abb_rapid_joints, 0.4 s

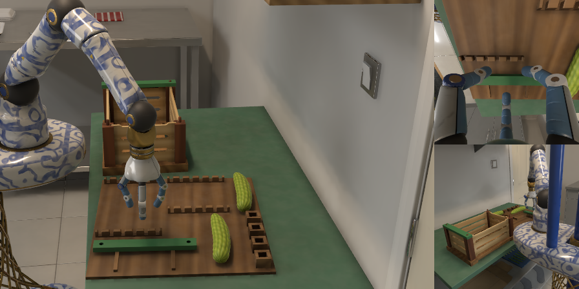R joints 45 37 -3 97 2 46 -15, 389 -358 108, -1 1 -100, 83 -56 -1, 61, tips 0 -38 147, 33 19 147, -33 19 146. Torso joints 571. Base. Camera 345 -1760 956, 15 89 -43, 99 -15 2
MoveAbsJ [45.5,36.9,-2.6,97.3,2.2,46.3,-14.9], vmax, fine, tool0;
g_MoveTo 60.6;
Set_thumb [0.0,-38.2,146.7];
Set_index [33.3,19.1,147.1];
Set_middle [-33.3,18.7,146.3];
Set_torso [571.4];
Set_base [0.0,0.0,0.0];

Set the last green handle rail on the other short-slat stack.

MoveAbsJ [48.4,43.4,-2.7,90.2,2.6,47.0,-17.6], vmax, fine, tool0;
g_MoveTo 60.9;
Set_thumb [0.0,-38.1,146.7];
Set_index [33.0,18.9,147.1];
Set_middle [-34.2,19.5,147.0];
Set_base [0.0,0.2,0.0];
